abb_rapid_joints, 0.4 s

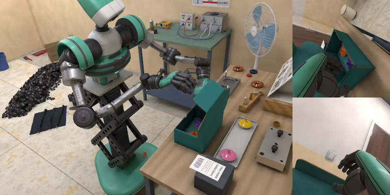R joints 42 29 -59 117 -46 -62 81, 560 -16 1122, 91 12 -40, 41 -5 91, 37, tips 15 19 125, 21 73 126, 4 71 125, -12 70 122, -27 71 110. L joints 41 33 -32 94 66 -68 -67, 568 122 942, 45 2 -89, -4 100 0, 37, tips 15 -21 125, 21 -73 126, 4 -73 126, -13 -72 122, -28 -74 109. Torso joints 301. Base. Camera 966 -758 1651, -56 62 -56, 78 62 -9
T_ROB_R: MoveAbsJ [42.0,28.5,-58.7,117.3,-45.9,-62.3,81.2], vmax, fine, tool0;
T_ROB_R: g_MoveTo 37.4;
T_ROB_R: Set_thumb [15.1,19.4,124.6];
T_ROB_R: Set_index [21.5,72.7,125.7];
T_ROB_R: Set_middle [3.9,70.8,125.3];
T_ROB_R: Set_ring [-12.0,69.8,122.1];
T_ROB_R: Set_little [-27.3,71.4,109.8];
T_ROB_L: MoveAbsJ [41.4,33.0,-32.5,93.6,66.1,-68.2,-66.6], vmax, fine, tool0;
T_ROB_L: g_MoveTo 37.2;
T_ROB_L: Set_thumb [15.4,-20.7,124.8];
T_ROB_L: Set_index [21.3,-73.2,125.9];
T_ROB_L: Set_middle [4.0,-72.6,125.7];
T_ROB_L: Set_ring [-12.7,-72.2,122.0];
T_ROB_L: Set_little [-27.7,-73.9,109.5];
Set_torso [300.8];
Set_base [0.0,0.0,0.0];

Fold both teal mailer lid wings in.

T_ROB_R: MoveAbsJ [46.9,33.9,-49.8,122.6,-12.2,-65.1,71.2], vmax, fine, tool0;
T_ROB_R: g_MoveTo 40.3;
T_ROB_R: Set_thumb [15.1,19.2,124.3];
T_ROB_R: Set_index [21.4,74.4,125.7];
T_ROB_R: Set_middle [3.9,74.5,125.3];
T_ROB_R: Set_ring [-12.2,75.2,121.8];
T_ROB_R: Set_little [-27.3,77.0,109.4];
T_ROB_L: MoveAbsJ [44.8,33.4,-27.9,93.8,68.7,-72.6,-54.6], vmax, fine, tool0;
T_ROB_L: g_MoveTo 40.1;
T_ROB_L: Set_thumb [15.5,-18.9,124.8];
T_ROB_L: Set_index [21.3,-74.2,125.9];
T_ROB_L: Set_middle [4.0,-74.7,125.7];
T_ROB_L: Set_ring [-12.7,-75.4,122.0];
T_ROB_L: Set_little [-27.1,-77.3,109.5];
Set_base [0.1,0.1,0.0];
